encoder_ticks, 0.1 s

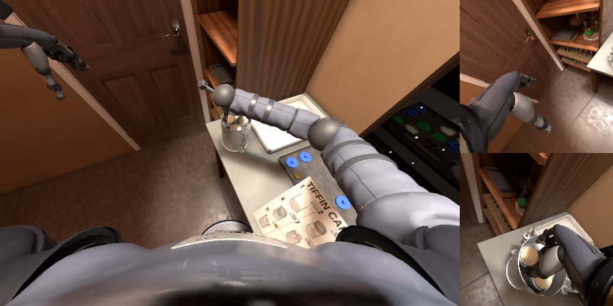R joints 64 10 -77 82 26 -92 102, 616 -5 975, 9 14 -99, 83 -56 0, 40, tips 15 9 125, 15 84 126, 6 44 74, -10 40 66, -22 39 60. L joints 63 78 -30 113 78 -91 28, 480 401 1242, 0 0 -100, -100 0 0, 96, tips 15 12 123, 21 -106 124, 4 -106 125, -13 -107 122, -28 -104 102. Torso joints 790. Base. Camera 117 0 1485, 51 0 -86, 0 -100 0
2780,2166,1178,2976,2344,996,3208,40,15,9,125,15,84,126,6,44,74,-10,40,66,-22,39,60,2761,2933,1704,3328,2938,1018,2370,96,15,12,123,21,-106,124,4,-106,125,-13,-107,122,-28,-104,102,790,0,0,2048

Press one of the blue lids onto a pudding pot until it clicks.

2793,2168,1190,2991,2354,974,3200,30,15,18,125,15,75,126,6,44,74,-10,40,66,-21,39,59,2761,2933,1704,3329,2939,1018,2370,96,15,12,123,21,-106,124,4,-106,125,-13,-107,122,-28,-104,102,790,0,0,2048
